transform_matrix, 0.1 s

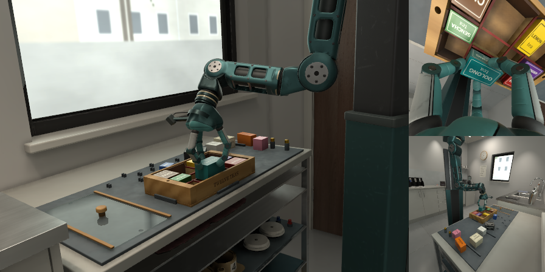R 276 258 93, 0 -1 -100, 42 -91 1, 49, tips 0 -32 152, 29 17 152, -29 17 152. Base. Camera -572 655 381, 88 -41 -22, -43 -90 -6
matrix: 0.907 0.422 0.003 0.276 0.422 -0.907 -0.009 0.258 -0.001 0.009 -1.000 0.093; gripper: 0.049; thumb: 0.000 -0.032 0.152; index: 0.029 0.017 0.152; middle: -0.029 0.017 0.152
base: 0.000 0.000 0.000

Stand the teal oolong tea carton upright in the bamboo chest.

matrix: 0.907 0.421 0.003 0.275 0.421 -0.907 -0.008 0.258 0.000 0.009 -1.000 0.089; gripper: 0.035; thumb: 0.000 -0.024 0.149; index: 0.016 0.011 0.148; middle: -0.016 0.011 0.148
